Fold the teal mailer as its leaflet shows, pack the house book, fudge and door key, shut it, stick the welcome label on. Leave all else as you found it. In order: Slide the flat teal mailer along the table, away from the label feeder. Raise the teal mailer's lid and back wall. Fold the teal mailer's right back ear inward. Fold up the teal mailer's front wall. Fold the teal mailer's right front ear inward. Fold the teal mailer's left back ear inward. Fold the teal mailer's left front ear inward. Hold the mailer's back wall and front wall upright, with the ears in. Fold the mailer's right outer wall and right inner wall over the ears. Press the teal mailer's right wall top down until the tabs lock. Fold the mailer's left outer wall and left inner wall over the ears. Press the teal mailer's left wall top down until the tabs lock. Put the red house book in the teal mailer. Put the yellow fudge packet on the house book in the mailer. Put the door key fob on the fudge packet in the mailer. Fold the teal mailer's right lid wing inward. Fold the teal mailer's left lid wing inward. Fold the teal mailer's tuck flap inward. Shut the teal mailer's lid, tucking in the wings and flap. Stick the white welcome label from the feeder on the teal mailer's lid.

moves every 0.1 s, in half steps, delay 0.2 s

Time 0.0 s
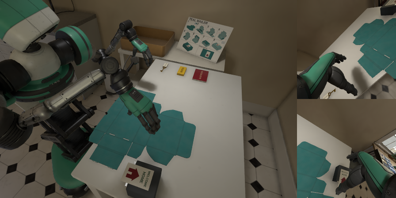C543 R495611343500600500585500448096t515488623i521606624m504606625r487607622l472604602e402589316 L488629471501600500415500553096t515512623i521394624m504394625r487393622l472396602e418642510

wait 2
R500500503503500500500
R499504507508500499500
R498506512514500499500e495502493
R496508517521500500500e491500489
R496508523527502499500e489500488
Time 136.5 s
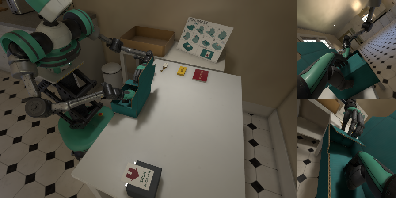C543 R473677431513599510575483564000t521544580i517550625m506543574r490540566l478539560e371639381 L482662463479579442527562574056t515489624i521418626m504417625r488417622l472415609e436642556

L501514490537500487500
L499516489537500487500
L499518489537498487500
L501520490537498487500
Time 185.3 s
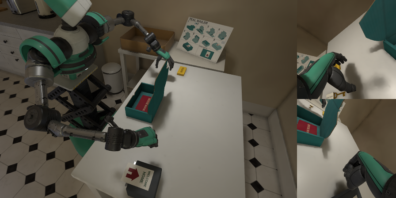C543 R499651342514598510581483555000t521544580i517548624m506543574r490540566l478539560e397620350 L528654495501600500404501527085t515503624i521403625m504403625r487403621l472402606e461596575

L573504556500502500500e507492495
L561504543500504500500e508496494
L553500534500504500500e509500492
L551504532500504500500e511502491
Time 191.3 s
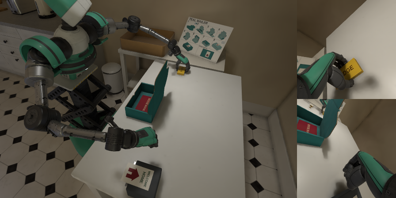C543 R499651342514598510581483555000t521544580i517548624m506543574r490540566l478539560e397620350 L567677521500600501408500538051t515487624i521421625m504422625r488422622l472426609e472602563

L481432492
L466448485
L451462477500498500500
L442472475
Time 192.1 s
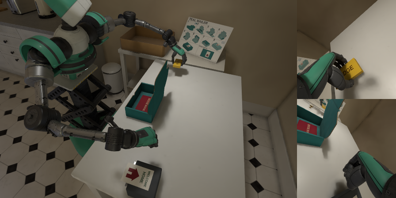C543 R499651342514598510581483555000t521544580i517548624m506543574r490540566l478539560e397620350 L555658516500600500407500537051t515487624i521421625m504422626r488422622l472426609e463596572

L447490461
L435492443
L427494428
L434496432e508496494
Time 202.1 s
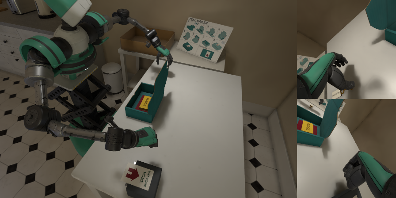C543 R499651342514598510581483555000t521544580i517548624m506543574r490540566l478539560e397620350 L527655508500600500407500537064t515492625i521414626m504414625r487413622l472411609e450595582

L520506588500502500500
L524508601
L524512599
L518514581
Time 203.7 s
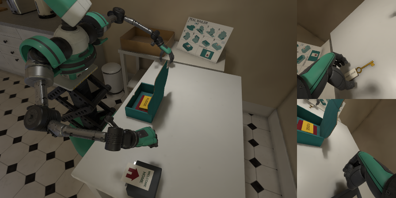C543 R499651342514598510581483555000t521544580i517548624m506543574r490540566l478539560e397620350 L536669542500600500407500538063t515492625i521414626m504415625r488414622l472412609e442594586

L500536503500502500500
L500526500
L500518500
L500510500
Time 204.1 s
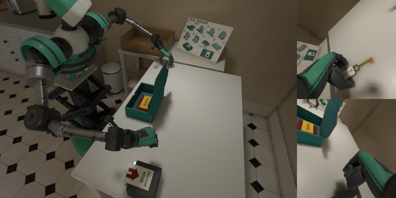C543 R499651342514598510581483555000t521544580i517548624m506543574r490540566l478539560e397620350 L536677543500600500408500539056t515488625i521417625m504417625r488417622l472415609e444595585

L499510502i500499500
Lm500499500
hold
L499508502t500503499i500495500m500495500r500497500l500497500
L499496502t500505499i500493500m500493500r500496500l500496500
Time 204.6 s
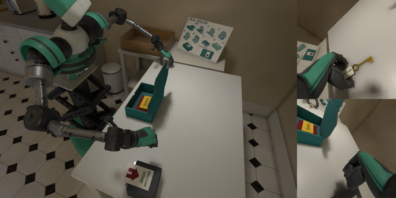C543 R499651342514598510581483555000t521544580i517548624m506543574r490540566l478539560e397620350 L536679543500600500408500539055t515489625i521419625m504419625r488417622l472415609e445596585

L499482502i500492500m500493500
L500468500t500502500i500495500m500497500
L500462500i500501500m500501500
L497462500
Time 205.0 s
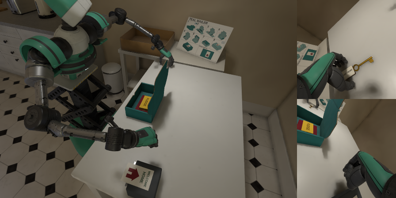C543 R499651342514598510581483555000t521544580i517548624m506543574r490540566l478539560e397621350 L536677543500600500408500539067t515493624i521412625m504412625r487413622l472411609e444595585

L499466502
L500478500
hold
hold
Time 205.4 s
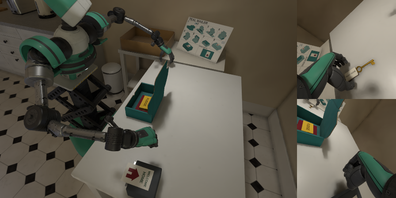C543 R499651342514598510581483555000t521544580i517548624m506543574r490540566l478539560e397620350 L536669543500600501408500539065t515493624i521413625m504413625r487413622l472411609e442594586

hold
L499522502t500498500m500501500r500504500l500504500
L499542502t500493500i500503500
L499548502t500496500m500502500r500502500l500501500
L503536500t500497500i500501500m500501500r500501500l500501500
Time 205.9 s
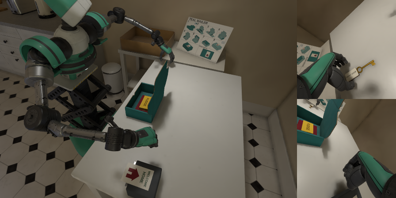C543 R499651342514598510581483555000t521544580i517548624m506543574r490540566l478539560e397620350 L536670543500600500408500539065t515493624i521413625m504413625r488414622l472412610e442594586

L500526500t500494500i500503500m500503500l500501500
L500518500t500499500i500501500m500500501
L499510502t500496500i500503500m500501500
Lt500503500i500501500m500502500
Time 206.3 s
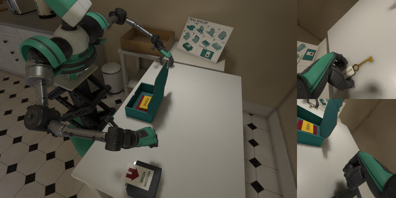C543 R499651342514598510581483555000t521544580i517548624m506543574r490540566l478539560e397620350 L536678543500600500408500540057t515487624i521416625m504415625r488417622l472415609e445596585

Lt500504500
Lt500505500
L496508502t500507500i500498500m500500501r500498500l500497500
L496496502t500510501i500496501m500497501r500496500l501498500
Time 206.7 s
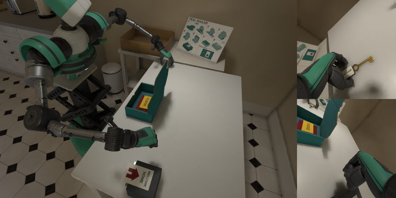C543 R499651342514598510581483555000t521544580i517548624m506543574r490540566l478539560e397620350 L536679543501600500408501539054t515486624i521418625m504417625r488417622l472416609e445596585

L496482502t500509501i500495501l501498500
L499468502t500502500i500497500m500497500l500498500
L500462500t500497500m500499500
L500462500i500501500
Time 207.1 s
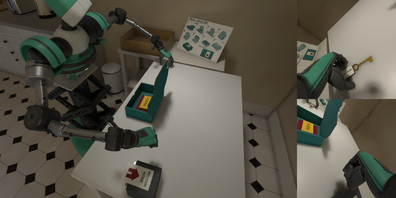C543 R499651342514598510581483555000t521544580i517548624m506543574r490540566l478539560e397621350 L536677543500600500408500539067t515496625i521414626m504415626r488414622l473413609e444595585

L500466500i500501500
L500478500
hold
hold
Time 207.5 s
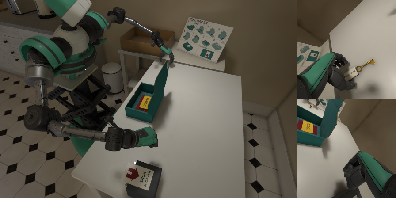C543 R499651342514598510581483555000t521544580i517548624m506543574r490540566l478539560e397620350 L536670543500600501408500539065t515493625i521414626m504413626r488413622l473411609e442594586

hold
L499522502t500496500i500504500m500504500r500504500l500503500
L499542502
L500548500t500500499i500499500m500501500l500503500
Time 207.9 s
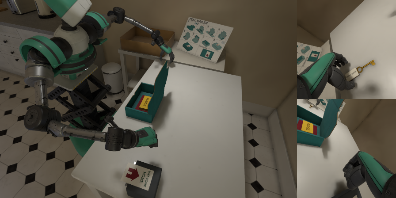C543 R499651342514598510581483555000t521544580i517548624m506543574r490540566l478539560e397620350 L536669543500600500408500539064t515493625i521414626m504414626r488413622l473411609e442594586

L501536498t500495500i500502500m500502500
L500526500t500499500i500501500m500501500
L499518502t500497500m500502499
L499512502t500501500m500500499
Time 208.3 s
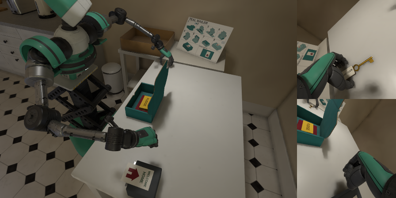C543 R499651342514598510581483555000t521544580i517548624m506543574r490540566l478539560e397620350 L536678543499600500408499539057t515489624i521417626m504417626r488417622l473415610e444595585

Lm500499500
hold
hold
L497496503t500506500i500495500m500496500r500496500l500498500
L497482503t500507500i500494500m500495500
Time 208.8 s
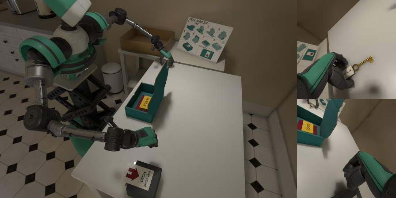C543 R499651342514598510581483555000t521544580i517548624m506543574r490540566l478539560e397620350 L536678543501600500408501539055t515488624i521418626m504418625r488417622l473415610e445595585

L500468500t500505500r500497500l500497500
L500462500t500501500i500499500m500499500
L498462499t500499500i500501500
L500466500
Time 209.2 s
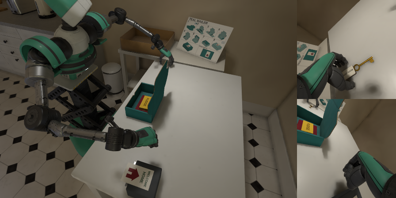C543 R499651342514598510581483555000t521544580i517548624m506543574r490540566l478539560e397620350 L536676544500600500408500539066t515494624i521413626m504413625r487413622l473412610e444595585

L499480502
L500492500
Ll500499500
hold
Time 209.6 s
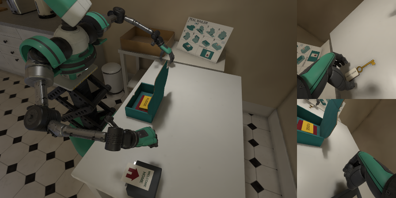C543 R499651342514598510581483555000t521544580i517548624m506543574r490540566l478539560e397620350 L536669544500600501408500539065t515493624i521413626m504413625r487413622l473411609e442594586

L500502500t500497500i500502500m500503500r500503500l500501500
L500520500i500501500m500501500r500504500l500504500
L500540500t500493500i500503500m500502500l500503500
L500546500t500497500i500503500m500503500l499499499
L500536500t500496500i500502500m500502500l499497498
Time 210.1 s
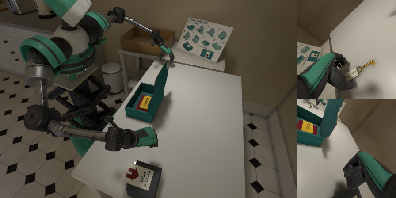C543 R499651342514598510581483555000t521544580i517548624m506543574r490540566l478539560e397620350 L536670543500600500408500539062t515491624i521415626m504415625r488416622l473415610e442594586

L498526499t500501500i500501500m500502500l499493498
L500518500l499497498
L500510500l499497498
L499510502l499498499
